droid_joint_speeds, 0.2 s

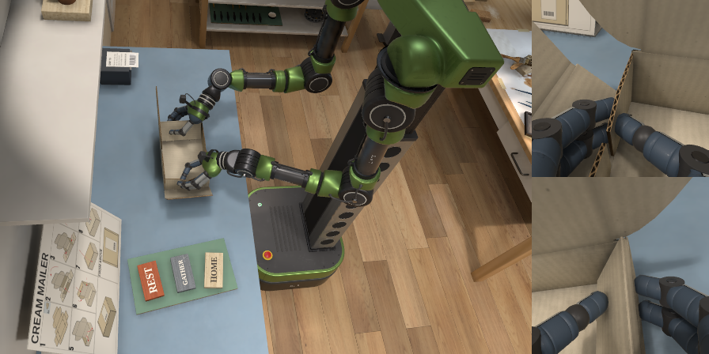R joints -2 -8 100 56 -57 56, 570 -118 54, 75 10 -66, 5 -99 -10, 20, tips 0 -18 143, 12 19 144, -12 20 145. L joints -23 -14 100 14 -23 90, 545 96 46, 83 25 -49, 23 -97 -10, 0, tips 0 3 142, 12 -10 147, -12 -11 147. Torso joints 713. Base. Camera 587 846 1313, -21 -50 -84, -98 14 17

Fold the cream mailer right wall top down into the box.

[-0.06, 0.00, 0.02, -0.25, 0.04, 0.06, 0.97, 0.000, 0.052, -0.021, 0.000, -0.037, -0.015, 0.000, -0.040, -0.016, 0.00, 0.00, 0.00, -0.01, 0.00, 0.01, 1.00, 0.000, 0.000, 0.000, 0.000, 0.000, 0.000, 0.000, 0.000, 0.000, 0.000, 0.000, 0.000, 0.00]
